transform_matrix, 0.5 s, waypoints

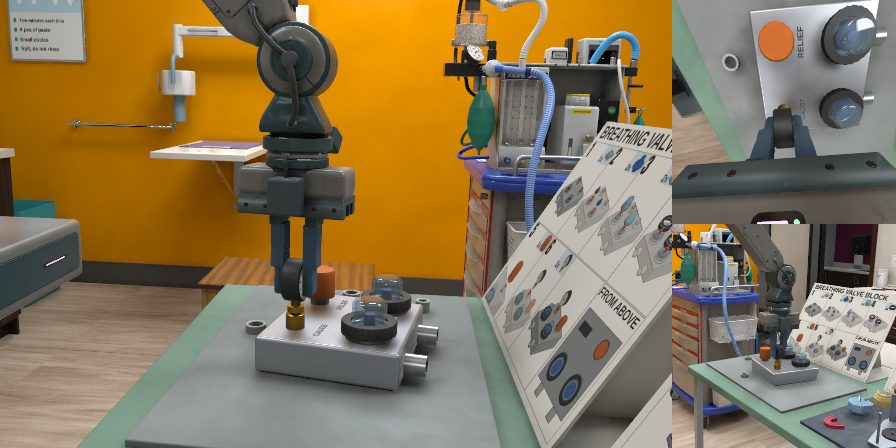R 548 -77 98, 0 0 -100, 98 -18 0, 19. Base. Camera 642 -716 290, -8 98 -20, 100 9 3
matrix: 0.182 0.983 0.002 0.548 0.983 -0.182 -0.005 -0.077 -0.004 0.002 -1.000 0.098; gripper: 0.019
base: 0.000 0.000 0.000

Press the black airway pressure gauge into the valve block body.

matrix: 0.183 0.983 0.002 0.548 0.983 -0.183 -0.005 -0.077 -0.004 0.003 -1.000 0.080; gripper: 0.000
